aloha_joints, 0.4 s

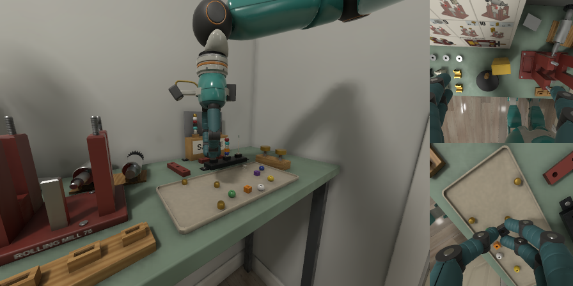R joints 136 83 -105 127 104 -73 96, 416 -214 874, 0 1 -100, 87 -49 -1, 3, tips 0 -11 145, 12 12 147, -12 5 145. L joints 151 73 -97 90 -60 100 -43, 509 225 1079, 0 0 -100, 0 -100 0, 126, tips 0 75 145, 12 -74 147, -12 -74 147. Torso joints 367. Base. Head -34 10. Camera 170 -53 945, 81 -55 -18, -56 -83 0
[2.634, 1.281, -1.692, 1.563, -1.040, 1.751, -0.752, 1.00, 0.000, 0.075, 0.145, 0.012, -0.074, 0.147, -0.012, -0.074, 0.147, 2.376, 1.447, -1.824, 2.222, 1.819, -1.279, 1.682, 0.02, 0.000, -0.011, 0.145, 0.012, 0.012, 0.147, -0.012, 0.005, 0.145, 0.367, 0.000, 0.000, 0.000, -0.599, 0.183]

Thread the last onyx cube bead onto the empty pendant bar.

[2.633, 1.280, -1.692, 1.562, -1.040, 1.751, -0.753, 1.00, 0.000, 0.075, 0.145, 0.012, -0.074, 0.147, -0.012, -0.074, 0.147, 2.341, 1.571, -1.798, 2.004, 1.855, -1.382, 1.322, 0.00, 0.000, -0.006, 0.143, 0.012, 0.006, 0.145, -0.012, 0.005, 0.145, 0.367, 0.000, 0.000, 0.000, -0.598, 0.183]
